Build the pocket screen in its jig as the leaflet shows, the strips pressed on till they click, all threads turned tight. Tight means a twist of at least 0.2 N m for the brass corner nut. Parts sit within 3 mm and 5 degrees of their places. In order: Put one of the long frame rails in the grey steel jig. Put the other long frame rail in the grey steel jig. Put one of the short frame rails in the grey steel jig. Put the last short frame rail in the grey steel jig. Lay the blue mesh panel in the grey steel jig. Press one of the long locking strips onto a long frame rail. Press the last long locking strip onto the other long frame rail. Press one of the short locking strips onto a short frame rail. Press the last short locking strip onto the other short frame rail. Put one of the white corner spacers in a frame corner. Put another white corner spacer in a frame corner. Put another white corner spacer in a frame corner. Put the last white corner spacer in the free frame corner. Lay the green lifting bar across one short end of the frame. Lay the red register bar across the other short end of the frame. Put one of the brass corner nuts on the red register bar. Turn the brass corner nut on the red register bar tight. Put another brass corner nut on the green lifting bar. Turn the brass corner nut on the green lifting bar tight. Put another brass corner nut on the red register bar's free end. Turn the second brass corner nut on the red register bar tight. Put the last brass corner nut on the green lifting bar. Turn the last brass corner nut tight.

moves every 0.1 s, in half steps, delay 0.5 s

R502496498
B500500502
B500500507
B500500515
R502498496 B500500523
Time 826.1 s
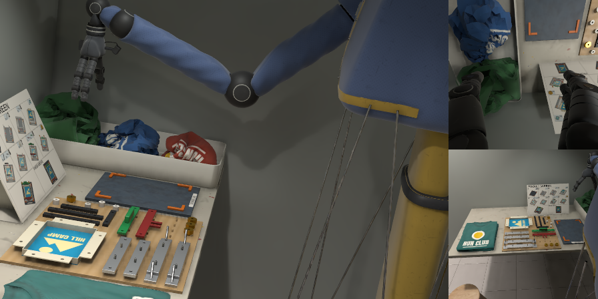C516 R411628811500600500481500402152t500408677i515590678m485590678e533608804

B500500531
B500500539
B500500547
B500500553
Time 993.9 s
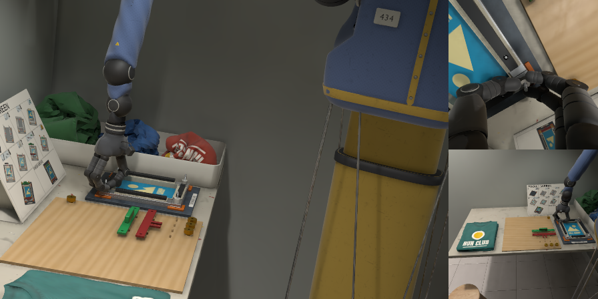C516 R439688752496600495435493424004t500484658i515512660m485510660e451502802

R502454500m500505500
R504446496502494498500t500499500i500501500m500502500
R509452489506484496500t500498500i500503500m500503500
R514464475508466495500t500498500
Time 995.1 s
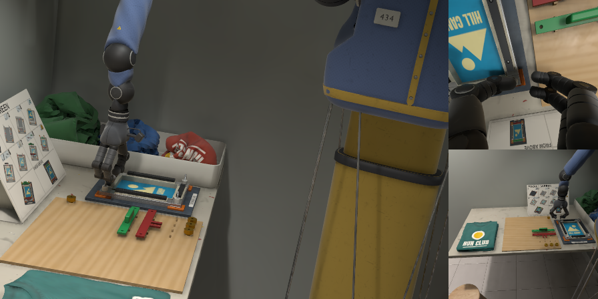C516 R445676741500600500482500402024t500476659i515523660m485523660e452498802

R538498433500406502500
R538500435500410502500
R536502439500416500500
R531508448500426500500
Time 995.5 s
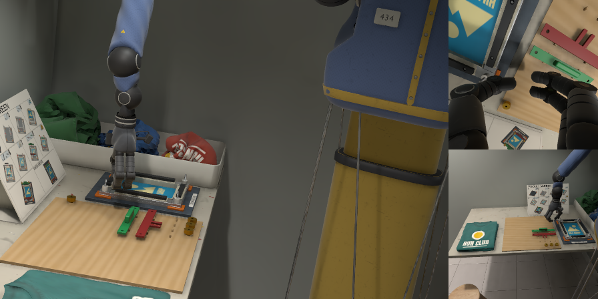C516 R452675727500600500548500412024t500476659i515523660m485523660e449505797

R525514458500440500500
R520522473500460500500
R511524485500476502500
R506516494
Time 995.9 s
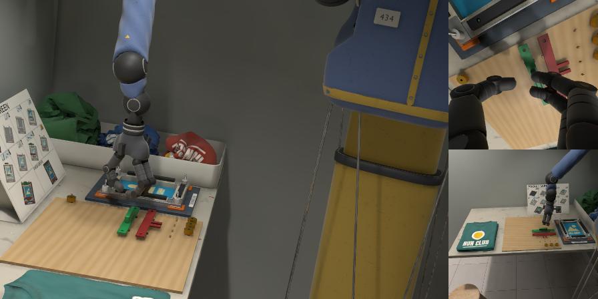C516 R459676714500600500591500460024t500476659i515523660m485523660e447514792

R504504500500498500500
R504498502
hold
R502500502
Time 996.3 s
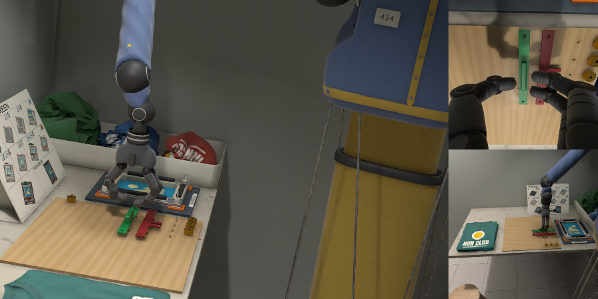C516 R463681707500600500600500491024t500476659i515523660m485523660e446522787

R500514500500500494500
R500528500499500488500
R500532502499500490500
R502528502
R502516502
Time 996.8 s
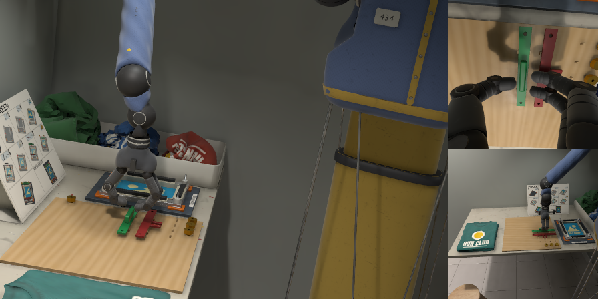C516 R463682707500600500600500492024t500476659i515523660m485523660e446523787

hold
hold
Rt500505500i500496500m500496500
Rt500506500i500495500m500495500
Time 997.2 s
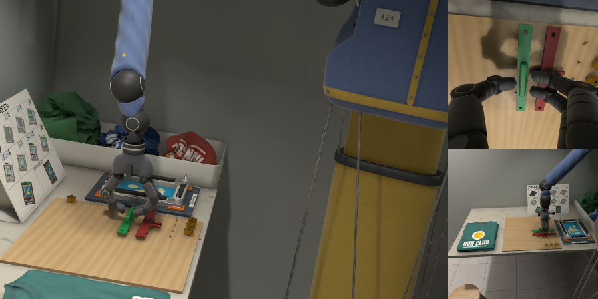C516 R463688707506600500600494492024t500476659i515523660m485523660e446527785

Ri500495500m500495500
Rt500504500i500495500m500495500
Ri500495500m500495500
Rt500503500i500495500m500495500
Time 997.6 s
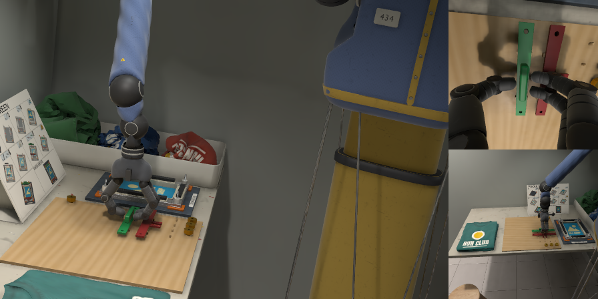C516 R463689707506600500600494492024t500476659i515523660m485523660e446527785

Rt500500499i500499499m500499499
Rt500504496i500496497m500496497
Rt500509493i500492495m500493495
Rt500511493i500491495m500492495
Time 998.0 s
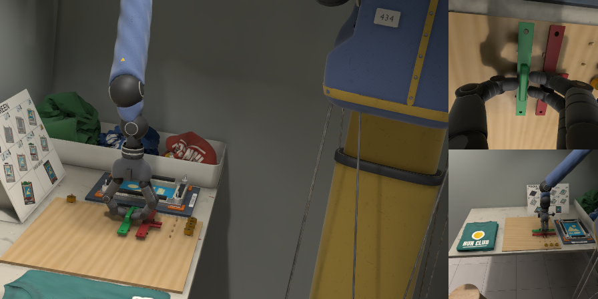C516 R463689707506600500600494492012t500482659i515517660m485517660e446527785

Ri500491496m500491496
Rt500510495
hold
hold
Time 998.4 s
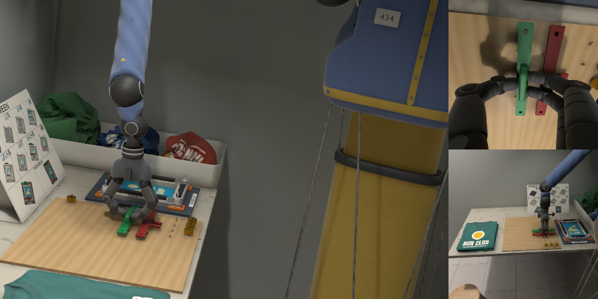C516 R463689707506600500600494492009t500483657i515515659m485515659e446527785

R502472502
R500448506
R494426526
R485422553
R474430586500500504500
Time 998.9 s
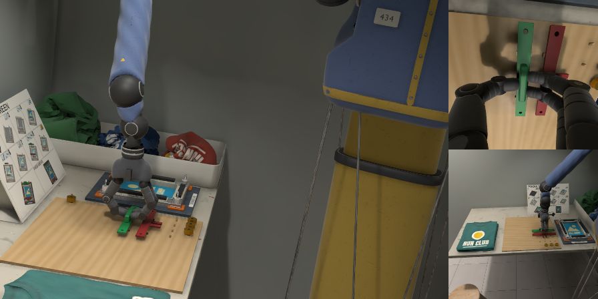C516 R463689707506600500600494492008t500483657i515514659m485515659e446527785

R465448609500500506500e522406559
R462468623501500508500e526412554
R458482625500500506500e527424550
R460492629500500504500e524430536
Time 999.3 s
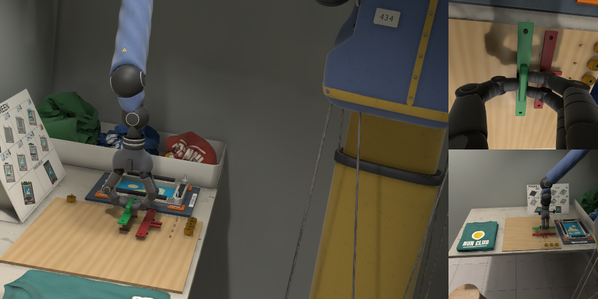C516 R462679711506600500600494492008t500483657i515514659m485515659e447515791

R458494627e524438532
R460496627e520446523
R464500617
R469508600
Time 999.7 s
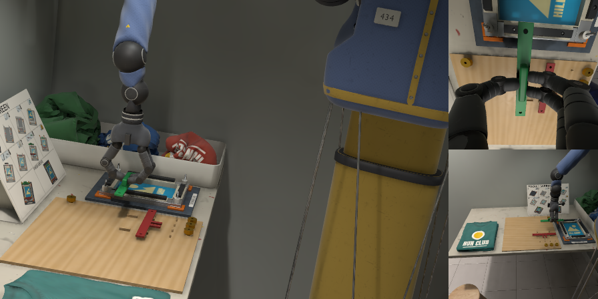C516 R454670733501600500600499492008t500483657i515514659m485515659e452496802

R477518578
R487526547
R495530518
R500520504
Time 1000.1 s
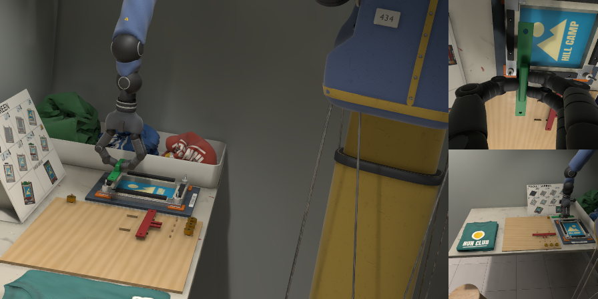C516 R445670759500600500600500492008t500483657i515514659m485515659e456484808

hold
hold
hold
R504496500
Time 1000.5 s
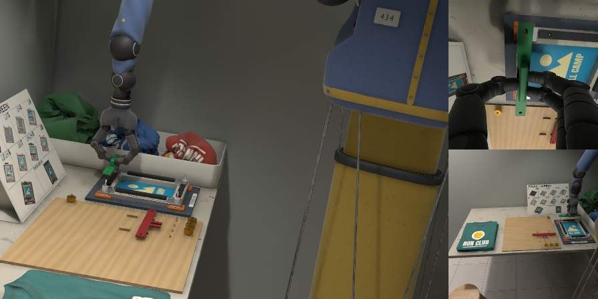C516 R441674773500600500600499492008t500483657i515514659m485515659e456485807

hold
hold
R502496498
hold
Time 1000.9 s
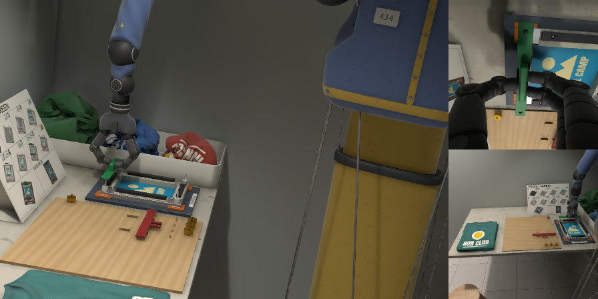C516 R441676773500600500600500492008t500483657i515514659m485515659e456486807

R504496500
hold
hold
R502498500
R502500500
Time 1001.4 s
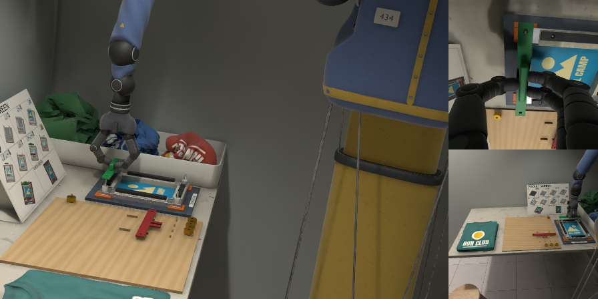C516 R441676773500600500600500492008t500483657i515514659m485515659e456486807

R502504500502500500500
R502508500
R504508500
R504504500
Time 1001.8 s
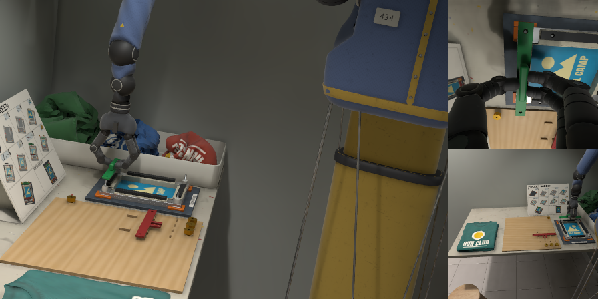C516 R441676773500600500600500492008t500483657i515514659m485515659e456486807

hold
R502498500
hold
hold
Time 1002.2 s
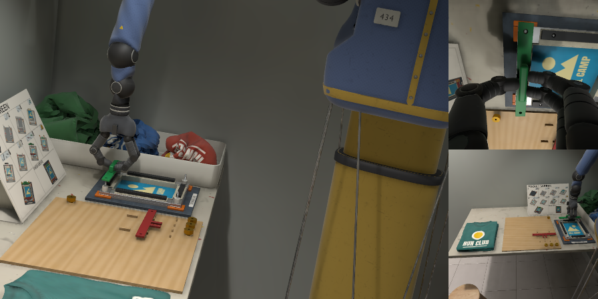C516 R441678773500600501600500492008t500483657i515515660m485514659e455488806

R504498500
R504498498
R506498498
R506496500
R506496502
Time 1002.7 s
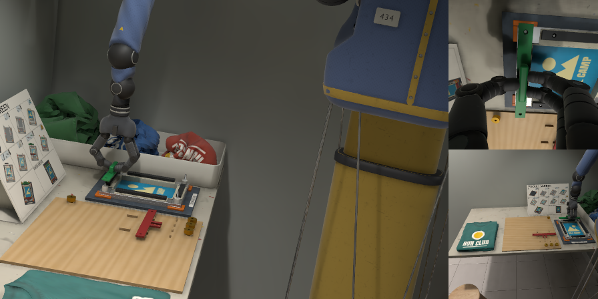C516 R441679773500600501600500492008t500483657i515515660m485514659e455488806

R504498504
hold
R502496504
R500496502
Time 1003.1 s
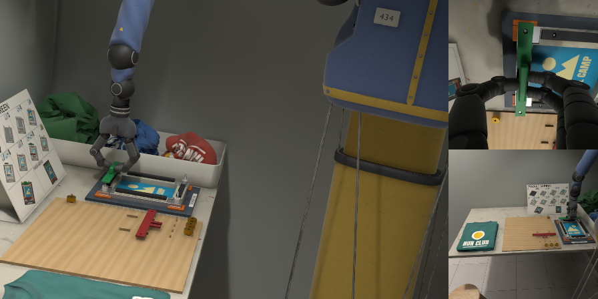C516 R441679772500600501600500492008t500483658i515514660m485514659e455489806

hold
R500498500t500510495i500491495
R500498498
hold
R504496498
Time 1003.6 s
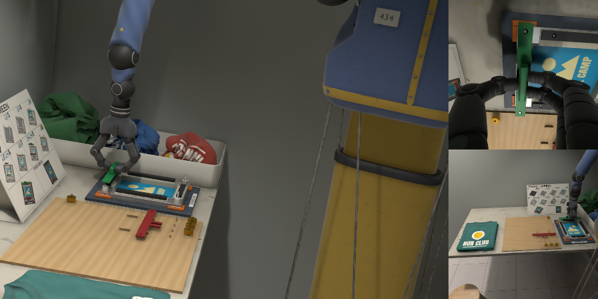C516 R441679773500600501600500492008t500483658i515514660m485514659e455489806

hold
R506496500
R504498502
R502500502
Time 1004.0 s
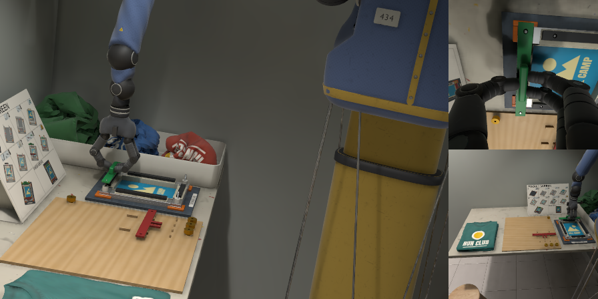C516 R441679773500600501600500492008t500483658i515514659m485514659e455489806

hold
hold
hold
R504502502494500500500
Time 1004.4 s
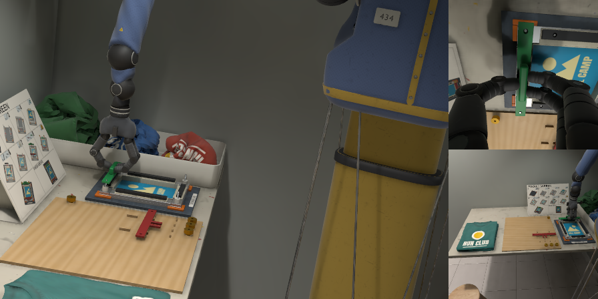C516 R441679772500600501600500492008t500483658i515514659m485514659e455489806

R504506504492500501500
R502508506494500502500
R502508502
R502508500498500500500
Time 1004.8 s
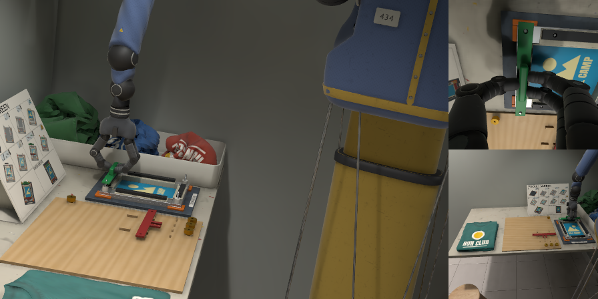C516 R441680773500600501600500492008t500483658i515514659m485514659e454489806

R502504500
hold
hold
hold
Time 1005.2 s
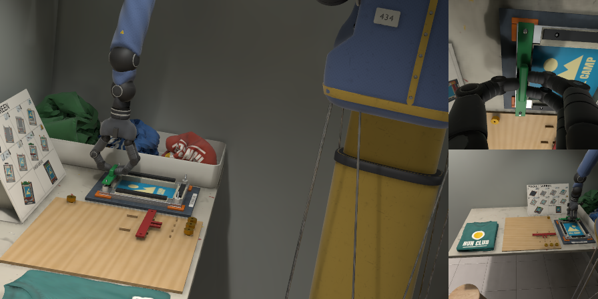C516 R441682773499600497600500492008t500483658i515514659m485514659e454490805

Rt500507497i500493497m500494497
R504498500t500502499i500498499m500498499
Rt500499500i500501500m500501500
R502494500t500498500i500502500m500502500
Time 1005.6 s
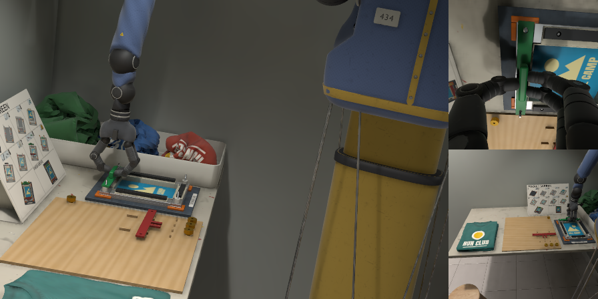C516 R441683773500600497600500492008t500483658i515514659m485514659e454491805

R502478500t500497500i500503500m500504500
R504460498i500503500
R513458485502500500500
R524466466504500500500t500497500i500504500m500503500
R540482439504500500500t500493500i500508500m500507500
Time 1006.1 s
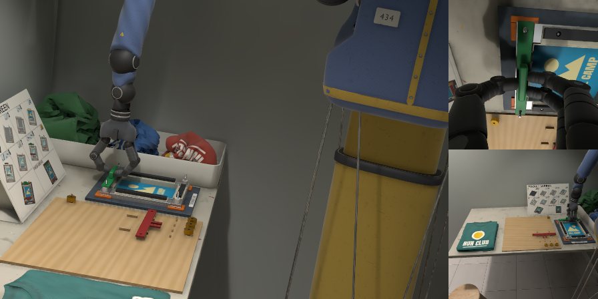C516 R441683773500600497600500492012t500481658i515516659m485516660e454491805

R554492414504500500500e492534495
R567498397i500505501
R571498391
R573498389
